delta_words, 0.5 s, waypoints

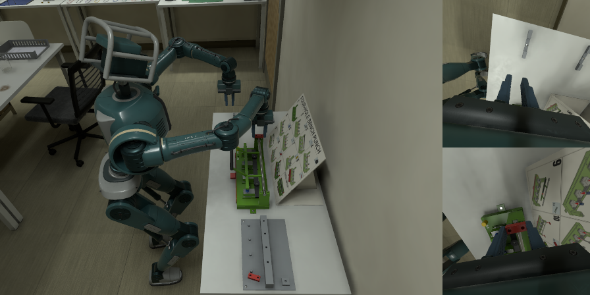R 137 890 1063, 0 100 -4, 100 0 -2, 40. L 8 857 1278, 0 100 0, 100 0 -3, 20. Base. Camera 1007, -3 67 74, 100 4 0

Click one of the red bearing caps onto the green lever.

R down 14 near 1 close 8 L right 0 B500500500
